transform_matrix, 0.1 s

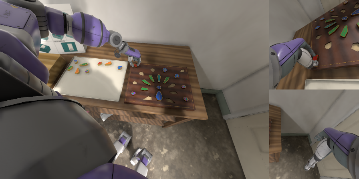R 401 -359 342, 1 0 -100, 99 -17 1, 96, tips 15 -12 123, 21 106 124, 4 106 125, -13 107 122. L 494 312 45, 1 0 -100, -77 64 -1, 7, tips 15 -35 124, 16 -68 125, 6 -45 63, -10 -43 56. Base. Head 37 62. Camera 137 39 517, 38 29 -88, 61 -79 0
right matrix: 0.172 0.985 0.005 0.401 0.985 -0.172 0.000 -0.359 0.001 0.005 -1.000 0.342; gripper: 0.096; thumb: 0.015 -0.012 0.123; index: 0.021 0.106 0.124; middle: 0.004 0.106 0.125; ring: -0.013 0.107 0.122
left matrix: -0.642 -0.767 0.005 0.494 -0.767 0.642 -0.002 0.312 -0.002 -0.005 -1.000 0.045; gripper: 0.007; thumb: 0.015 -0.035 0.124; index: 0.016 -0.068 0.125; middle: 0.006 -0.045 0.063; ring: -0.010 -0.043 0.056
base: 0.000 0.000 0.000
head: 0.652 1.078

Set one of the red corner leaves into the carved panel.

left matrix: -0.642 -0.767 0.006 0.494 -0.767 0.642 -0.002 0.312 -0.002 -0.005 -1.000 0.052; thumb: 0.015 -0.034 0.124; index: 0.016 -0.070 0.125; middle: 0.006 -0.044 0.063
head: 0.650 1.077
